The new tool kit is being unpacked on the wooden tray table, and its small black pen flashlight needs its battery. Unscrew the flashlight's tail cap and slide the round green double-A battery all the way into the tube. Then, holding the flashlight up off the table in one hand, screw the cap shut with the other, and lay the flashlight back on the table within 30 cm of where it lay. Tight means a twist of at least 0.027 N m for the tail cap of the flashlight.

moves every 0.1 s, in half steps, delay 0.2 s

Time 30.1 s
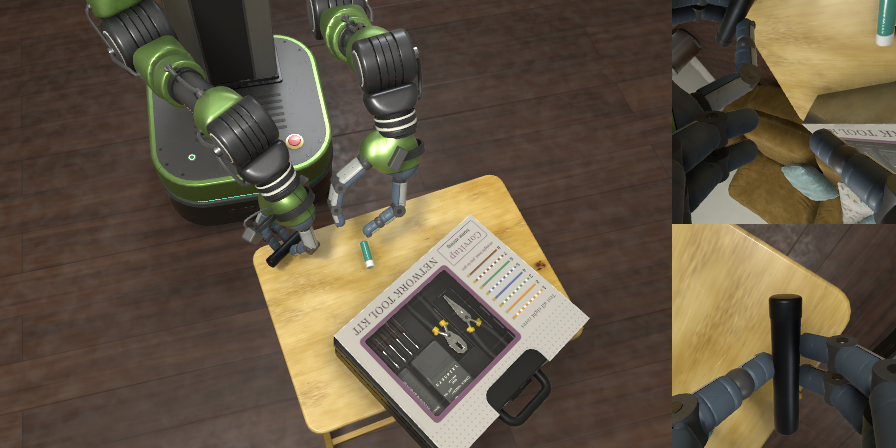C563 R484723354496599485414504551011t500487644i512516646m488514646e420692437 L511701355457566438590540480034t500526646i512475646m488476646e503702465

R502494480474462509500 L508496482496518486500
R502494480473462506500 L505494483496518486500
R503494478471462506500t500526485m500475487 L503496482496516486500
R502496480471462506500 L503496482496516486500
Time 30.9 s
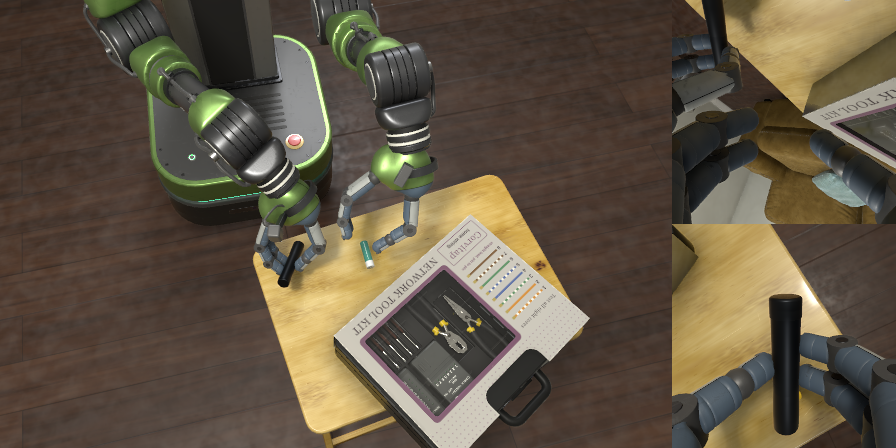C563 R486722346501588453400504505011t500487644i512516646m488514646e416695440 L514701348456571445589524460034t500526645i512475646m488476646e505699459

R501494477469464505500 L494494479496518486500
R500494479467464504500 L492496479496516486500
R500496479467466504500 L492496479496516486500
R501496477467466504500 L490494478496516486500
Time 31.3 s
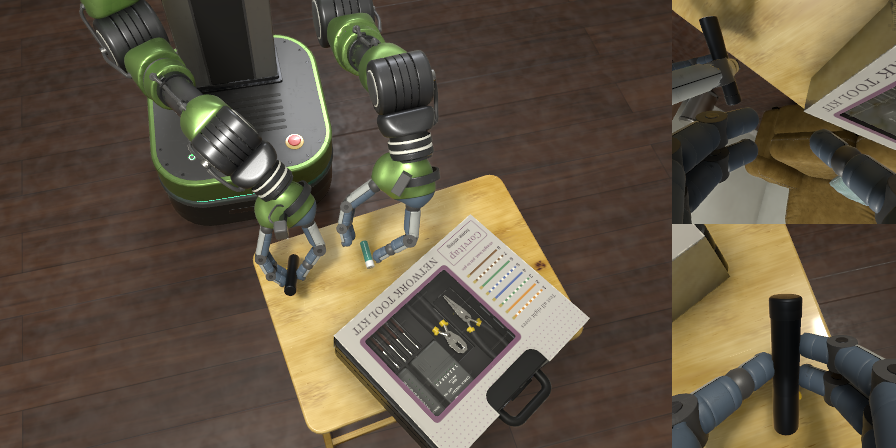C563 R486721341510578439401499483011t500487644i512516646m488514646e414697441 L514700344456573448585516450034t500526645i512475646m488476646e505697456

R501496477468466502500 L490494478496518486500
R501496477468466502500 L488496479498518487500
R501496477466466502500 L486496479498516487500
R500496475464468501500t500526486 L484494478496516486500
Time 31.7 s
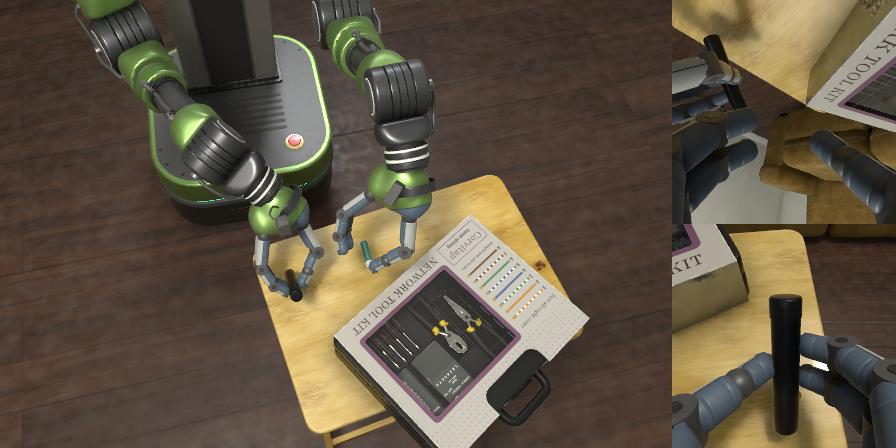C563 R487720337522566428407492464011t500487644i512516646m488514646e411698442 L512700340457576451581508441034t500526645i512475646m488476646e505695453

R501496477464468501500 L482494478496516486500
R499496477463470503500 L480494477496518486500
R501494475463470503500 L480494477496518486500
R501496475462470501500 L478496476496518486500
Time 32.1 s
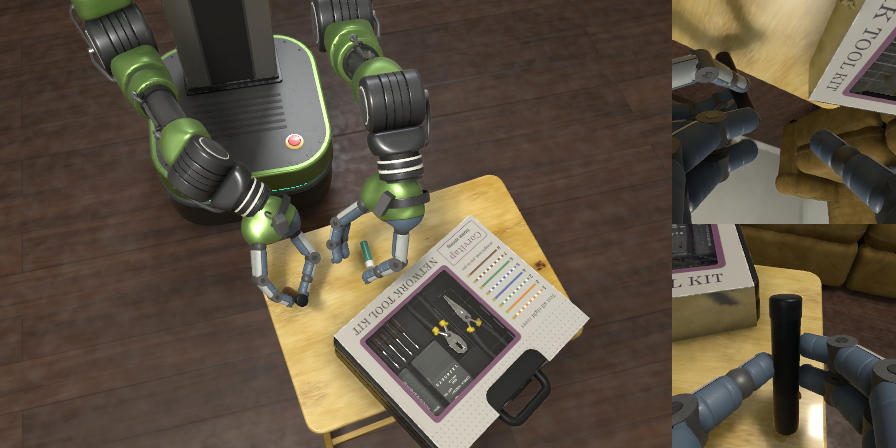C563 R488720332536550421416482449011t500487644i512516646m488514646e408698441 L510699336459578454575500433034t500526645i512475646m488476646e504693449

R501496475462470501500 L476496476496516486500
R501496475462470501500 L472496475496516486500
R500496473461472503500 L470496474496516486500
R500496473461472503500 L472496476496518486500
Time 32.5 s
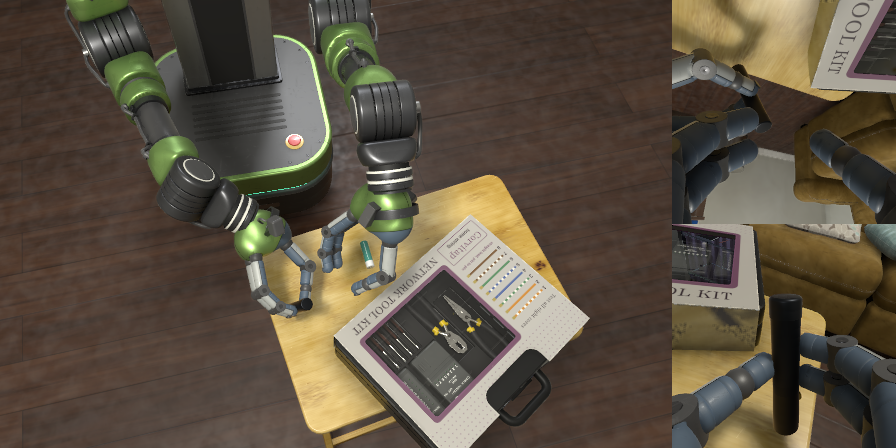C563 R489719328550532420426468441011t500487644i512516646m488514646e407697438 L506699332460581457567493426034t500526645i512475646m488476646e503691446

R500496473460474502500 L472498476497516489500
R501496475460474502500 L472506476497514491500
R501494475461474503500 L474518477498510493500
R501494477466478502500 L479522479
